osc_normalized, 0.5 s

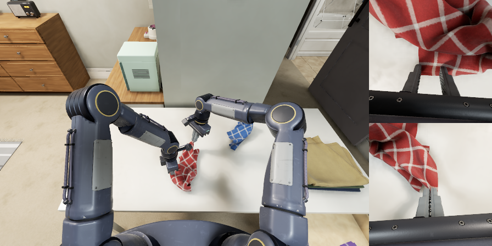R 554 -50 883, -13 17 -98, 79 61 0, 1. L 424 63 818, 0 0 -100, -96 -27 0, 33. Base. Head 0 49. Camera 52 0 1578, 66 0 -75, 0 -100 0

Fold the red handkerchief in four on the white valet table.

[0.000, 0.000, 0.000, 0.000, 0.000, 0.000, 1.00, -0.002, 0.003, -0.058, -0.005, 0.002, 0.006, 0.41, 0.000, 0.000, 0.000, 0.000, 0.000]
